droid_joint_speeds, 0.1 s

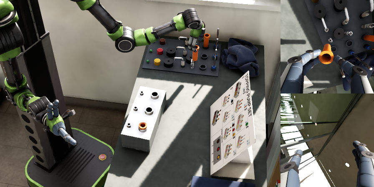R joints 21 -18 142 3 -30 -2, 491 -373 509, 68 -24 69, -65 24 72, 126, tips 0 -75 146, 12 74 147, -12 74 147. L joints 35 26 90 -30 -87 -136, 514 596 179, 0 1 -100, 8 100 1, 28, tips 0 22 145, 12 -24 146, -12 -23 147. Torso joints 671. Base. Camera 1223 -959 1551, -40 58 -71, 84 55 -3

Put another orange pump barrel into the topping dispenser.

[0.00, 0.00, 0.00, 0.00, 0.00, 0.00, 0.00, 0.000, 0.000, 0.000, 0.000, 0.000, 0.000, 0.000, 0.000, 0.000, -0.37, -0.27, 0.57, -0.04, -0.29, -0.13, 0.89, 0.000, 0.000, 0.000, 0.000, 0.000, 0.000, 0.000, 0.000, 0.000, 0.000, 0.000, 0.000, 0.00]
